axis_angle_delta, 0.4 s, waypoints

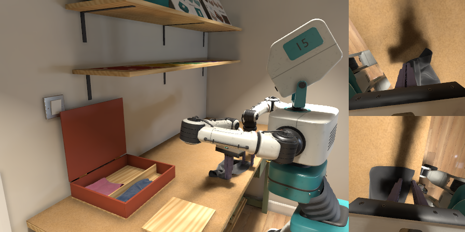R 308 -116 20, -1 0 -100, -99 -16 1, 33. L 322 79 15, 0 0 -100, 99 -13 0, 2. Base. Camera -179 1092 596, 62 -75 -25, -77 -63 -1

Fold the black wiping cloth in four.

right position: 0.0 -0.3 1.2; rotation: -0.55 -0.83 -0.07 0.1; gripper: 3.3
left position: 0.0 0.0 0.0; rotation: -0.57 0.61 -0.55 0.1; gripper: 0.3
base: 0.0 0.0 0.0
